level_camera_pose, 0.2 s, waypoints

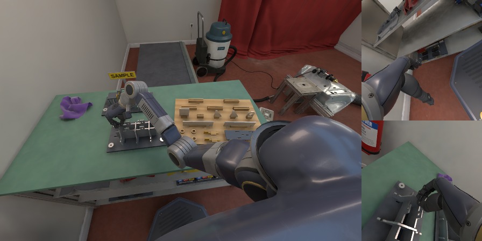R -305 530 383, -10 100 -1, -99 -10 -10, 0, tips 15 40 124, 24 53 125, 5 54 125, -10 43 56, -22 42 51. L -267 982 -149, 0 100 0, 47 0 -88, 96, tips 15 12 123, 21 -106 124, 4 -106 125, -13 -107 122, -28 -104 102. Base. Head -28 52. Camera 1505, 0 79 61, 100 0 0
R424632346490600499401490490000t500500500i500500500m500500500r500500500l500500500 L433746213500600500547500412096t500500500i500500500m500500500r500500500l500500500 B500500500 E500500

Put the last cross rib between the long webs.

R424635346t504522490i497488495m500489494r500499500l501500500 E501500
